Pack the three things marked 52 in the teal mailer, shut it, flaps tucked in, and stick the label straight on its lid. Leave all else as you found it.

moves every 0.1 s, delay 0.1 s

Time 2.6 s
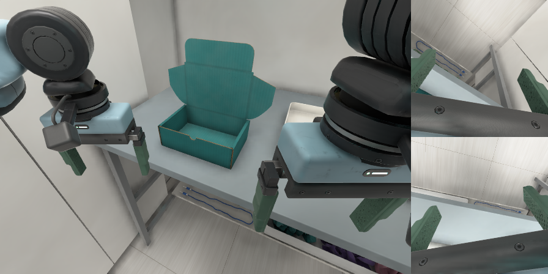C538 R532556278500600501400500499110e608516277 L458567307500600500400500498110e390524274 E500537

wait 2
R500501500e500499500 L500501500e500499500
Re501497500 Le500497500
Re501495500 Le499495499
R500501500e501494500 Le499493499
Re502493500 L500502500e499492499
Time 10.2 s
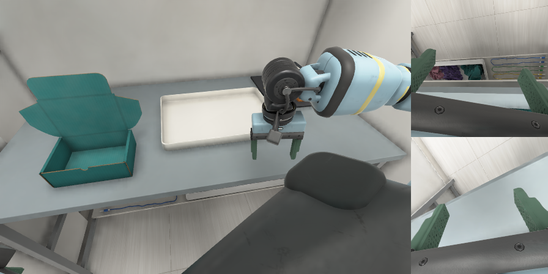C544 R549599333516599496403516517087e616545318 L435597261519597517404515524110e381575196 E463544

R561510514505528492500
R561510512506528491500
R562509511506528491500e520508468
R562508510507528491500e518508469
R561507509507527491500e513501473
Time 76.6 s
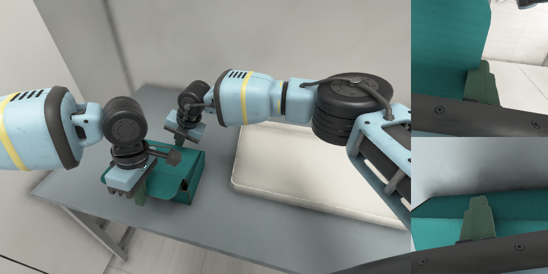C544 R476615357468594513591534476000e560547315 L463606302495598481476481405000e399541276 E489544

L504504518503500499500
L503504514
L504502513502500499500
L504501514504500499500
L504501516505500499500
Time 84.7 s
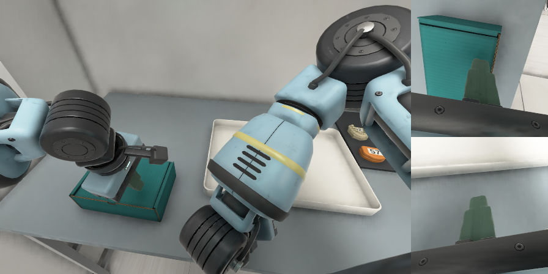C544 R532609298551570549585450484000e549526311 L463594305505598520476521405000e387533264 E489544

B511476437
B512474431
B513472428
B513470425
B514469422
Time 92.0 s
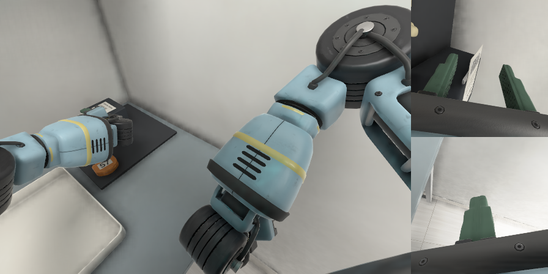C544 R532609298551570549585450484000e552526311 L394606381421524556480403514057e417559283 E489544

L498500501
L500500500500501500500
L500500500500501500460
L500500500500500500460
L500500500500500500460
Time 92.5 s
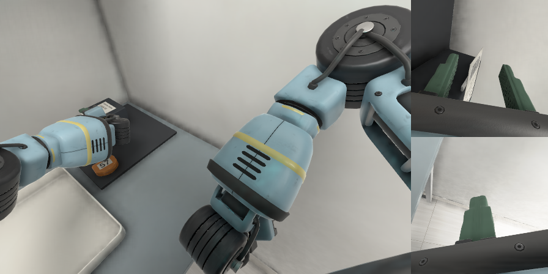C544 R532609298551570549585450484000e552526311 L392607382421524557480403514048e418560283 E489544

L500500500500500500466
hold
L500500500
hold
hold
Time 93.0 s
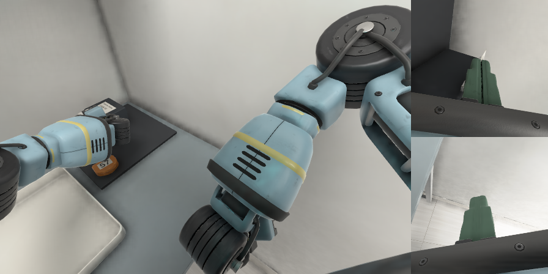C544 R532609298551570549585450484000e552526311 L392606382421524557480403514000e418560284 E489544

hold
hold
L500490500
L500480500
L500474500
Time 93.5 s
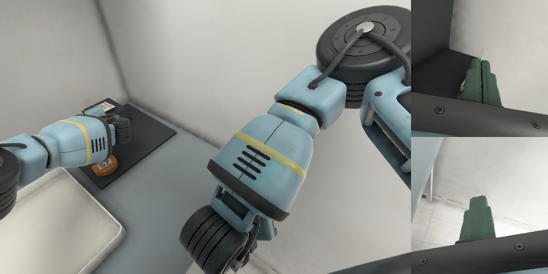C544 R532609298551570549585450484000e552526311 L392605382421524557480403514000e417559283 E489544

L501473499500501500500
L509475496501505500500
L518481491501511500500e476474492
L530488486501517500500e472474488
L541491482502522500500e471476485
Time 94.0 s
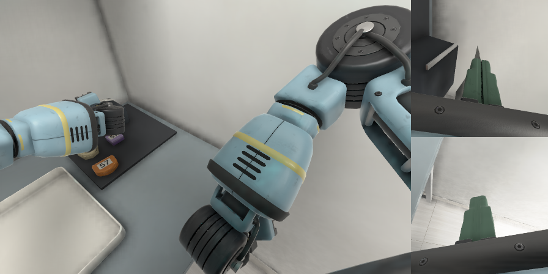C544 R532609298551570549585450484000e552526311 L396592380427523564482403515000e408548281 E489544

L550496477503526500500
L555496475504528500500
L559500474504529500500
L561502473505529500500e482507488
L562503473505529501500
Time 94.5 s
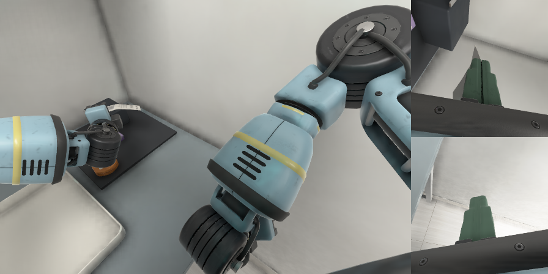C544 R532609298551570549585450484000e552526311 L424588368465518592490402516000e394539273 E489544

L562504473506529501500
L563505473506529501500e497510498
L562507473506529501500e501510501
L558509476506527501500e501516501
L551510480506524501500e500524500
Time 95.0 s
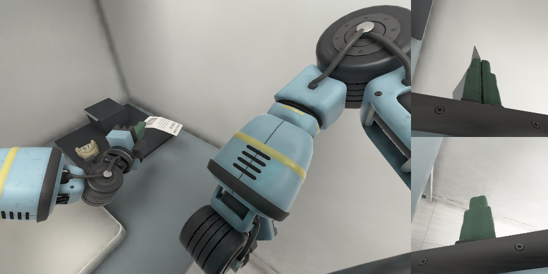C544 R532609298551570549585450484000e552526311 L457590353517507598498400508000e390545270 E489544

L538508486505519501500
L526507491504513500500
L515503496502507500500
hold
hold
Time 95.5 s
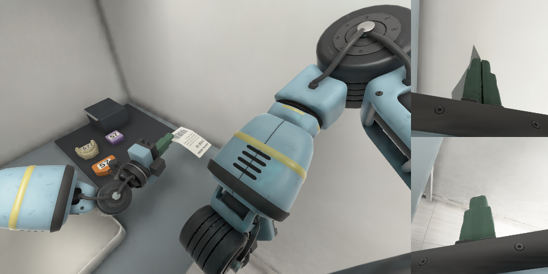C544 R532609298551570549585450484000e552525311 L476593346545500589500400500000e391553271 E489544

L499501500
hold
B499501503
B499503509
B498505517
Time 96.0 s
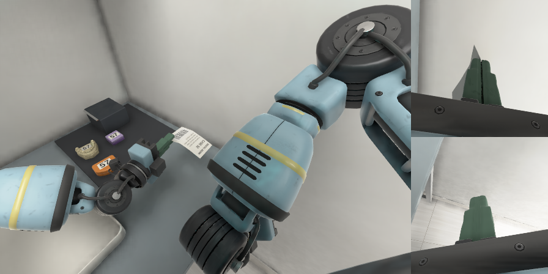C544 R532609298551570549585450484000e552525311 L476593346546500589500400500000e391553270 E489544

B496507525
B495509532
B494511538
B493513544
B492515551
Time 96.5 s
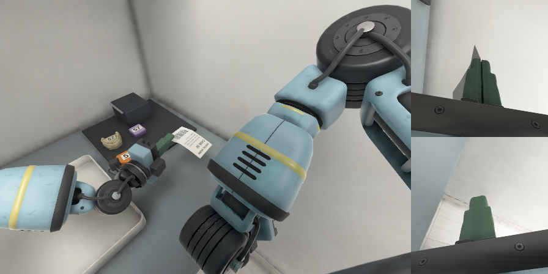C544 R532609298551570549585450484000e552525311 L476593346546500589500400500000e391553271 E489544

B491516557
B490517562
B489519567
B488520571
B487521575
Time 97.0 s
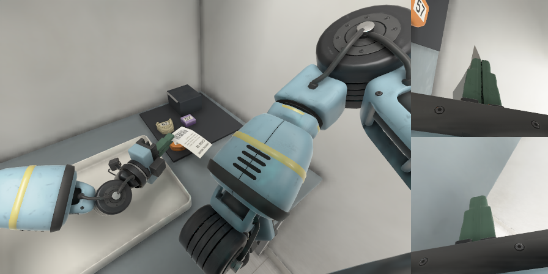C544 R532609298551570549585450484000e552525311 L476593346546500589500400500000e391553270 E489544

B487522578
B487522579
B487523580
B487523582
B486523583
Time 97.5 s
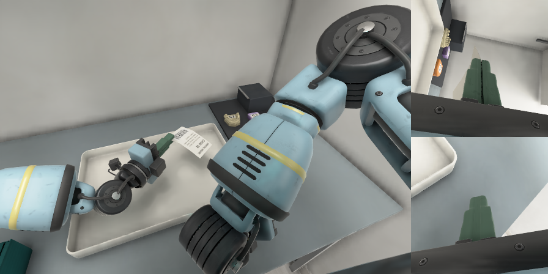C544 R532609298551570549585450484000e552525311 L476593346546500589500400500000e391553270 E489544

B486523582
B487522580
B487522579
B487521576
B488521573
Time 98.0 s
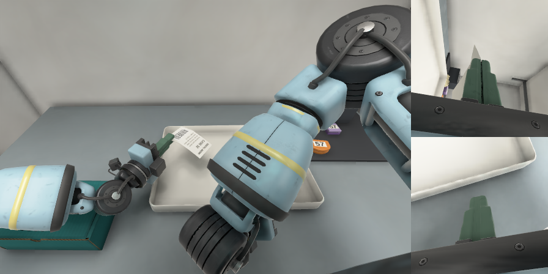C544 R532609298551570549585450484000e552525311 L476593346546500589500400500000e391553270 E489544

B489519568
B490518564
B491517558
B492515553
B492513548
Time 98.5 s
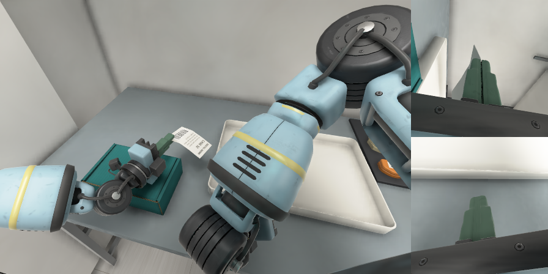C544 R532609298551570549585450484000e552525311 L476593346546500589500400500000e391553271 E489544

B493512541
B495510533
B496508526
B497505519
B498503513
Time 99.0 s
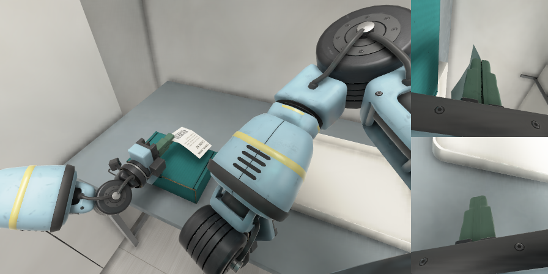C544 R532609298551570549585450484000e552525311 L476593347546500589500400500000e392553271 E489544

hold
hold
hold
hold
hold
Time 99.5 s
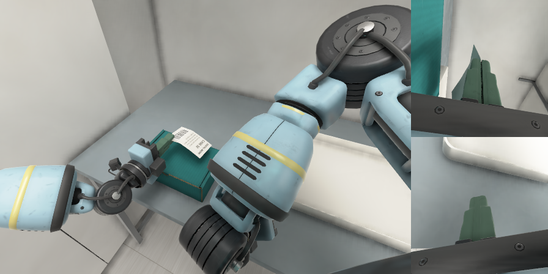C544 R532609298551570549585450484000e552525311 L476593346546500589500400500000e391553270 E489544

R492496508499501503500 L492498504
R483493518497503507500 L483495510500499500500
R473489528494505512500 L472492514
R466486535492507516500 L467492512500498500500e484491487
R460484540490510520500 L477497498500497500500
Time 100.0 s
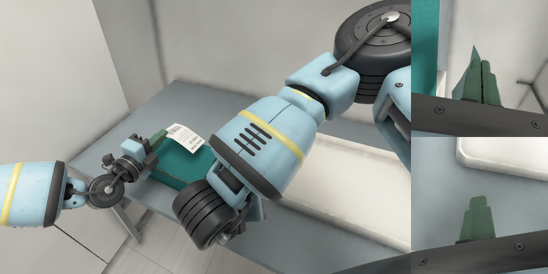C544 R525606305546578544589458483000e558523311 L469591350545500589500400500000e388552268 E489544

R458483540488511522500 L496505481500497500500
R458482541486512522500 L509509480
R458482541486512521500 L514506488
R459483540487511519500 L509503495
R461484537488510516500 L503502498
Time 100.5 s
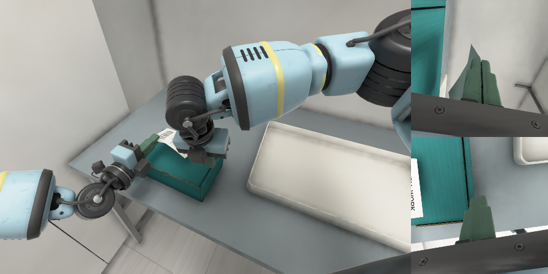C544 R502596327518597515594488469000e567526312 L467593345541500591500400500000e385552265 E489544

R469486529491507511500
R479491519495504507500
R489496509498502503500
hold
hold
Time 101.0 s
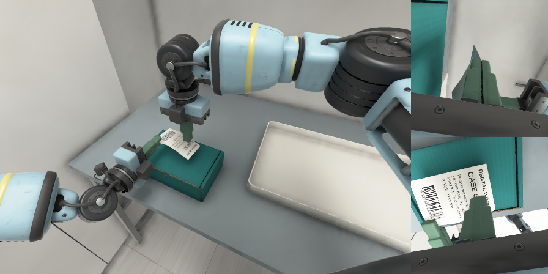C544 R488589340500600500591500459000e560531313 L467593344541500591500400500000e386553266 E489544

hold
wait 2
L500500501
L501499501
hold
hold
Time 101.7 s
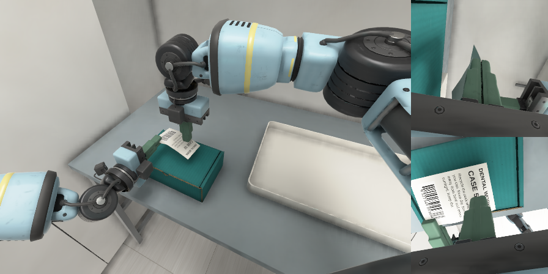C544 R488589340500600500591500459000e560531313 L467593344541500591500400500000e386553266 E489544

hold
R501506500 L501508499e504503503
R501512500500501500500 L501515499
R502515500e501504501 L501518499
R502515500500501500500e500503501 L500517499
